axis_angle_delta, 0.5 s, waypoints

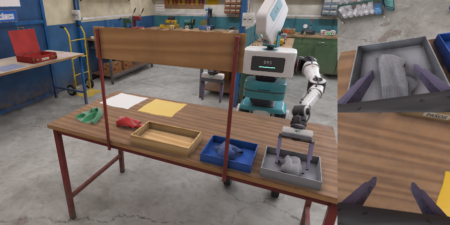R 434 -286 953, 0 0 -100, -4 -100 0, 102. L 807 197 833, 65 -2 -76, -3 -100 0, 118. Base. Camera 1971 86 1523, -85 -36 -39, -39 92 0

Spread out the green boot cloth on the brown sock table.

right position: 0.0 0.0 0.0
left position: -6.2 0.2 10.9; rotation: 0.04 1.00 -0.01 18.7
base: 0.0 0.0 0.0
